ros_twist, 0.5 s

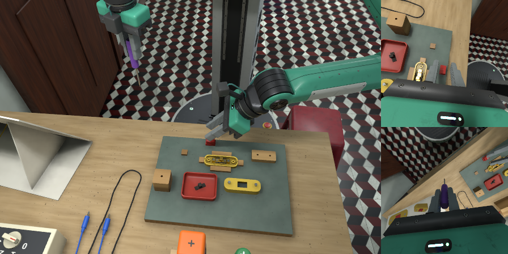R 475 -126 263, -1 0 -100, 25 97 -1, 16. L 503 79 74, 14 -63 -76, -98 -21 0, 28. Camera 993 222 700, -59 -24 -77, -33 94 -4

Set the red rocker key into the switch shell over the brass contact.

right_twist: {linear: {x: 0.000, y: 0.000, z: 0.000}, angular: {x: 0.00, y: 0.00, z: 0.00}}
right_gripper: {position: 0.000}
left_twist: {linear: {x: -0.002, y: -0.002, z: -0.051}, angular: {x: 0.00, y: -0.01, z: -0.01}}
left_gripper: {position: 0.028}
